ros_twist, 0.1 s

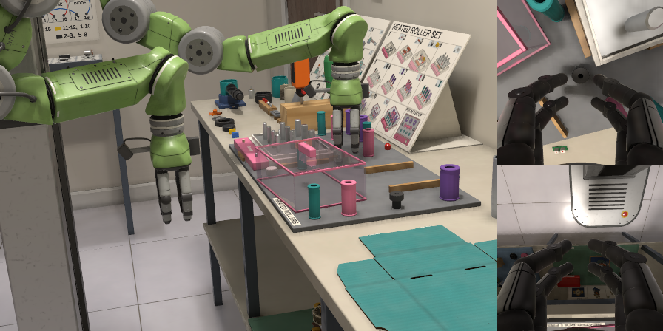R 139 -173 811, 0 0 -100, 0 100 0, 20, tips 18 -18 146, 18 18 146, -18 18 146, -18 -18 147. L 545 39 836, 0 0 -100, 38 93 1, 33, tips 18 24 147, 18 -25 147, -18 -25 147, -18 24 147. Base. Camera 51 -1343 1245, 18 94 -29, 98 -21 -6

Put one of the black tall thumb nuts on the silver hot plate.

right_twist: {linear: {x: 0.000, y: 0.000, z: 0.000}, angular: {x: 0.00, y: 0.00, z: 0.00}}
right_gripper: {position: 0.019}
right_thumb: {thumb_x: 0.000, thumb_y: 0.000, thumb_z: 0.000}
right_index: {index_x: 0.000, index_y: 0.000, index_z: 0.000}
right_middle: {middle_x: 0.000, middle_y: 0.000, middle_z: 0.000}
right_ring: {ring_x: 0.000, ring_y: 0.000, ring_z: 0.000}
left_twist: {linear: {x: -0.001, y: -0.001, z: -0.044}, angular: {x: 0.00, y: 0.00, z: 0.00}}
left_gripper: {position: 0.026}
left_thumb: {thumb_x: 0.000, thumb_y: -0.025, thumb_z: 0.000}
left_index: {index_x: 0.000, index_y: 0.029, index_z: 0.000}
left_middle: {middle_x: 0.000, middle_y: 0.024, middle_z: 0.000}
left_ring: {ring_x: 0.000, ring_y: -0.024, ring_z: 0.000}
cmd_vel: {linear: {x: 0.000, y: 0.000}, angular: {z: 0.00}}
